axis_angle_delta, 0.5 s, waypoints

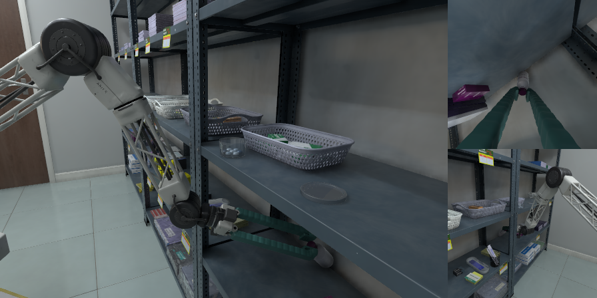R 1193 472 112, 88 35 -32, -13 83 54, 28. Camera 1171 -335 644, -30 91 -27, 95 32 1

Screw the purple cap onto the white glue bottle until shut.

position: -0.2 0.0 0.0; rotation: -0.55 -0.48 0.69 9.9; gripper: 0.0
